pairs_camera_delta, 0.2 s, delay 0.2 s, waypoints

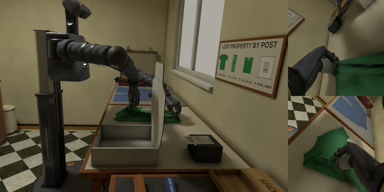R -86 69 1232, -4 100 6, 0 -6 100, 0, tips 15 49 121, 22 57 126, 5 55 126, -12 49 122, -28 51 109. L 194 132 1204, 28 95 14, -34 -4 94, 0, tips 14 -46 122, 23 -55 127, 3 -55 126, -13 -47 122, -28 -49 109. Base. Camera 442, 5 -97 -23

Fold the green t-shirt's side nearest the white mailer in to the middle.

R: position x=-2 y=+12 z=+22 rotation rx=-1.8 ry=+0.4 rz=+0.1 thumb thumb_x=+5 thumb_y=+26 thumb_z=-16 index index_x=-2 index_y=-24 index_z=-11 middle middle_x=+0 middle_y=-11 middle_z=-6 ring ring_x=+0 ring_y=+1 ring_z=+0 little little_x=+0 little_y=+0 little_z=+0 | L: position x=-1 y=+2 z=+9 rotation rx=-2.5 ry=+0.1 rz=-0.6 grip=+1 thumb thumb_x=+3 thumb_y=-12 thumb_z=-5 index index_x=-3 index_y=+14 index_z=-6 middle middle_x=+1 middle_y=+6 middle_z=-4 ring ring_x=+0 ring_y=-1 ring_z=+0 little little_x=+0 little_y=+0 little_z=+0 | base forward=+0 left=+0 turn_left=+0.0
